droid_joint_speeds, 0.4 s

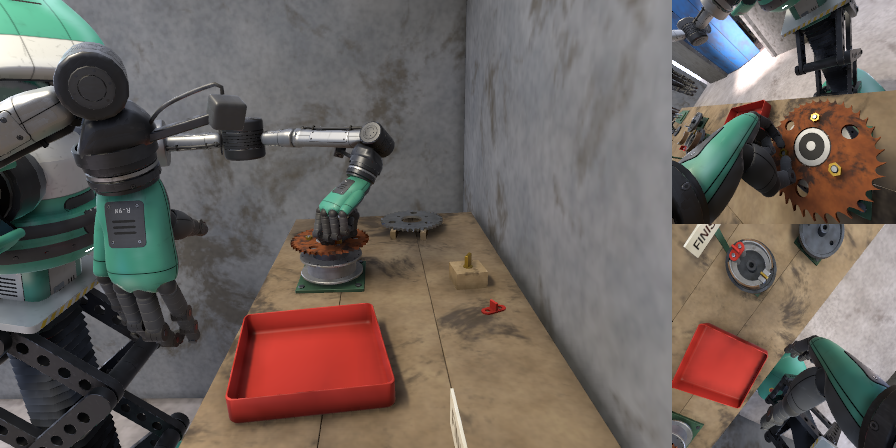R joints 90 77 -56 101 -77 110 -62, 451 -336 1045, 1 74 -67, -1 -67 -74, 96, tips 15 -12 123, 21 106 124, 4 106 125, -13 107 122, -28 104 102. L joints 99 17 -88 45 123 -102 -107, 567 93 911, 1 0 -100, 75 66 0, 5, tips 18 -32 107, 18 -61 108, 7 -44 74, -10 -40 66, -21 -39 60. Torso joints 201. Base. Camera 654 -775 1249, -10 94 -32, 99 8 -7

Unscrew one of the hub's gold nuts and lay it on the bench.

[0.00, 0.00, 0.00, 0.00, 0.00, 0.00, 0.00, 0.00, 0.000, 0.000, 0.000, 0.000, 0.000, 0.000, 0.000, 0.000, 0.000, 0.000, 0.000, 0.000, 0.000, 0.000, 0.000, -0.02, 0.10, 0.03, 0.14, 0.01, 0.14, 0.23, 0.97, 0.000, 0.004, -0.002, 0.000, 0.005, -0.001, 0.000, 0.000, 0.000, 0.000, 0.000, 0.000, 0.000, 0.000, 0.000, 0.000, 0.000, 0.000, 0.000]
